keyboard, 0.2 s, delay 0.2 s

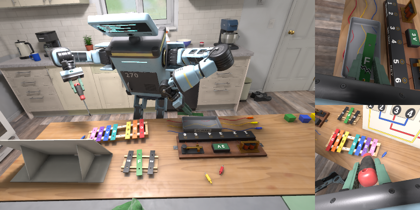R -466 376 797, 38 76 -52, -81 1 -59, 32. L 162 527 749, 66 74 -11, -15 -1 -99, 25. Base. Camera 637, -3 53 85, 100 5 0

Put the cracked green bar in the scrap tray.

R> x32 L> d13 f10 w1 q1 x3
